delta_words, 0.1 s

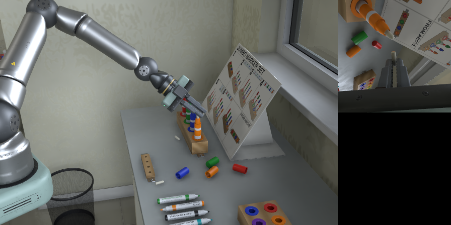R 88 598 1165, 77 59 -23, 61 -58 54, 6. Base. Camera 763, -1 46 89, 100 2 0

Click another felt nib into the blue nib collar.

R left 11 up 4 away 38 tipnear 15 ccw 6 tipright 6 close 6 B500500500
